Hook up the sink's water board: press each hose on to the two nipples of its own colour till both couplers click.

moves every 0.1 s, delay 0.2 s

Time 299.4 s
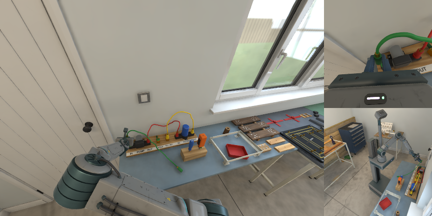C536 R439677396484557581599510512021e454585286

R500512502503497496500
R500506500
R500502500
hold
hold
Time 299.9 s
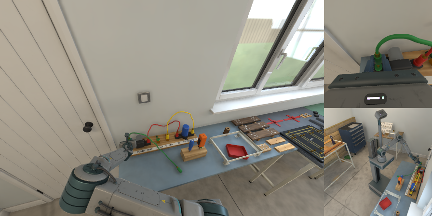C536 R440685398483552583598500520021e451594286

hold
hold
hold
hold
R499506499500499499500e497508497
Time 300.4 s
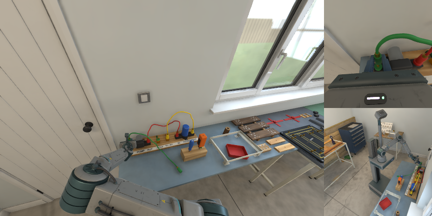C536 R440685398483553583598501520021e451594286

R498511498
R497514498
R498511499
R500510500500499500500
R500509500
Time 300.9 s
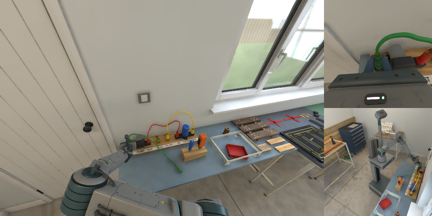C536 R439690398483553583598500521021e449599285

R501506500
R501504499
hold
hold
R501507500
R500512500
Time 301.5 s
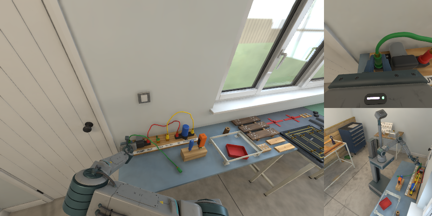C536 R439692398481552583598500522021e449600286

R500516501
R500517502497500499500
R499518503
R499519503
hold
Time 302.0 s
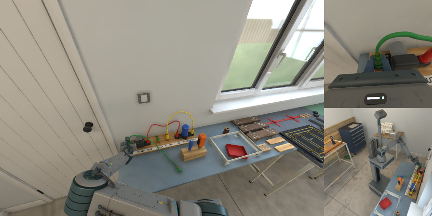C536 R439693399481551584598501522021e448603287

R499515503
R500509501498500499500
R500503500
R500500499499500499500
R500499499
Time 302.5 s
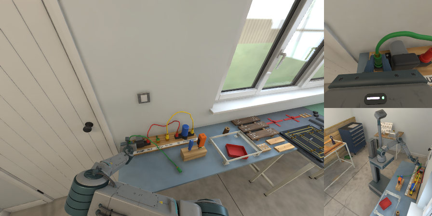C536 R439694398481551584598500522021e448603286

hold
hold
R500503501
R500508502
R500512503498502499500
R500516504497505499500
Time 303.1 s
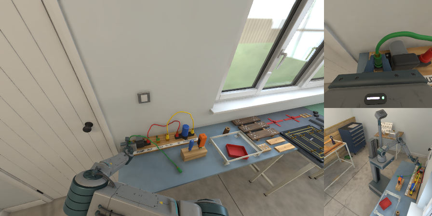C536 R439694398481552584598500522021e448603286

R500518504497509499500
R500519504497509499500
R499520504496502499500
R498518503495495499500
R498510501497492499500
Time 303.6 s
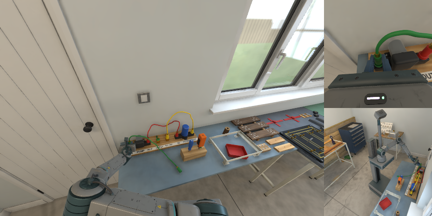C536 R439694400489550586599500513021e446609282

R499503500498493499500
R499500500499495499500
R500499500
hold
hold
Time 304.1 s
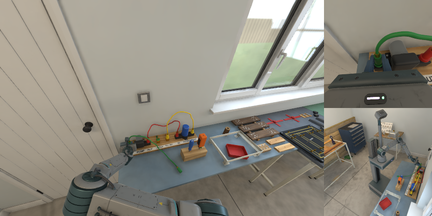C536 R439693398482551584598499522021e448603285

R500498500500500500513
hold
hold
hold
R502498495
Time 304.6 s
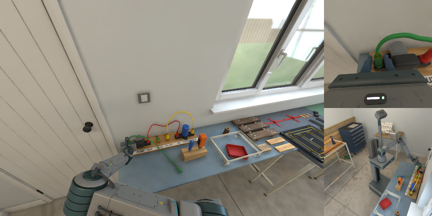C536 R439693398482551584598499522034e449602285

R504492486
R507485474499499500512
R512478465497499499500
R521478465493499497500
R530481472488498495500
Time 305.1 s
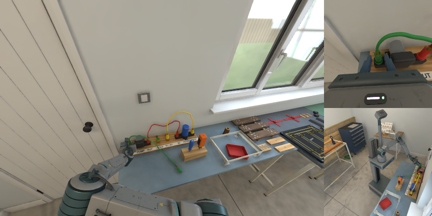C536 R441689391481552583597499523046e450594279

R537487482484498493500
R538490488482497493500
R538492489481497492500
R538492490481496492500
R539492490481496492500
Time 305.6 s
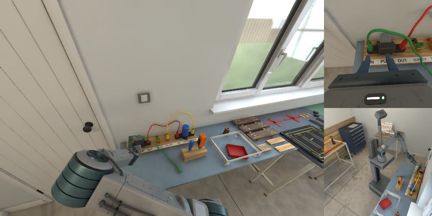C536 R456682379484571569596496527046e466566290

R540492490481496492500
R540493490481497492500
R541495489482497492500
R542496489482497492500
R543499488481497492500
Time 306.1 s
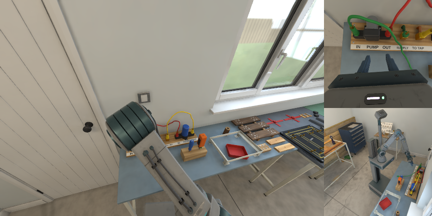C536 R476678374492590542594493534046e495548308

R543500488481497493500
R544503486481496493500
R545505485481496493500
R546508485481497492500
R546510485482497492500
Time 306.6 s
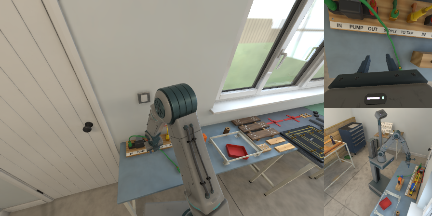C536 R497678367503599512590493542046e519545321

R547511484482497492500
R547511484482497492500e521515522
R546512485481497492500e518518523
R540517488482497492500
R531525494482497492500
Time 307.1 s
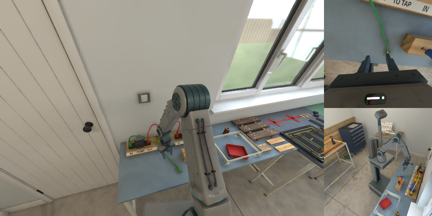C536 R520683359516597481587495549046e530551332

R519528500485497493500
R509525503489498495500
R502517503494498497500
R500510502497499499500
R499505502
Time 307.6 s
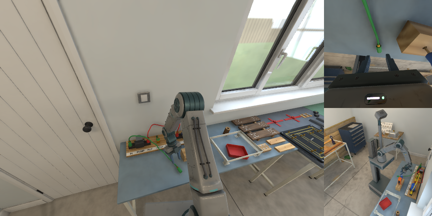C536 R531694357527587458585499553046e530566345

hold
hold
hold
hold
R505507495500499500500
R509514489500498499500
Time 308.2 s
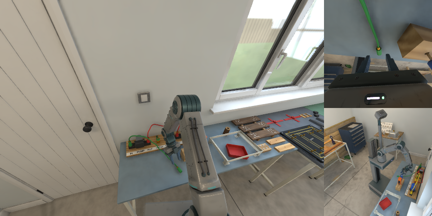C536 R531696358528586457584500554046e529568346

R513521484
R512522484500498500500
R510522487
R507520491
R504518494
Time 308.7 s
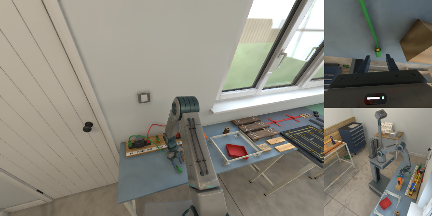C536 R536704352529586458583500556046e529572349

R503516496
R502510498
R501504499
hold
R500502499500500500460
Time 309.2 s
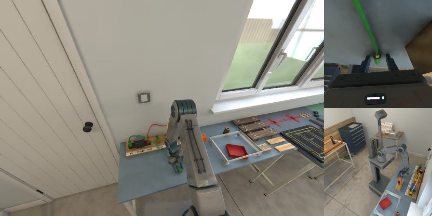C536 R538711350530586458582499557046e528577351

R500502499499500500460
R500502499499500500471
hold
hold
hold
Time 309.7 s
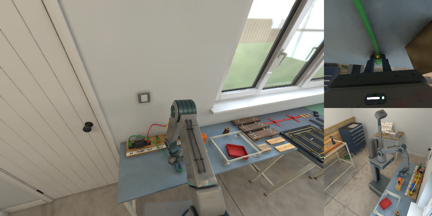C536 R538711350530585457582500557020e528577351

R500491500503500501500
R499479501506501503500
R497464504510502505500
R495457507513503506500
R490462513515503507500
R485473518517503508500
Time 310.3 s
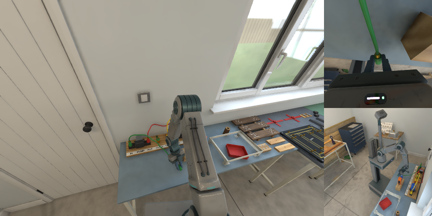C536 R536700351524592468584497555020e531563342

R482484523518503508500
R480490525518504508500
R480494525518504508500
R480494526518504508500
R480493526518503508500
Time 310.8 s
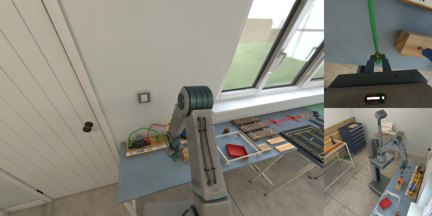C536 R528691362510599496587493548020e531551332

R479493525518503509500
R479493525518504509500
R480492525518504508500
R480492525518504508500
R480492525518503508500
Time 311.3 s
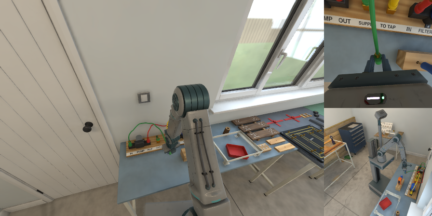C536 R518687375496596527591492540020e524549328

R481491525518504508500
R481490525518504508500
R480490525519504508500
R481491525519503508500
R481493527518503508500e477516507
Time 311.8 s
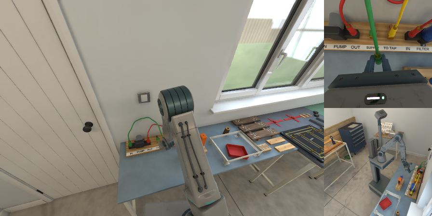C536 R508683388487582555595494532020e513551327

R482495531518503508500e478521511
R482502538518503508500
R485507542517504508500
R489509536512503506500
R493507526508502504500
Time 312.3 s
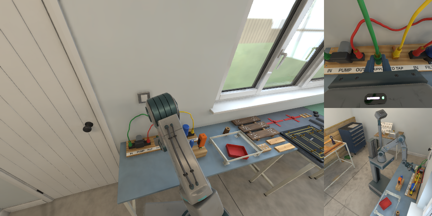C536 R499682404481560578597498525020e503563334

R497504514
R499503507502500501500
hold
R499500501501500500500
hold
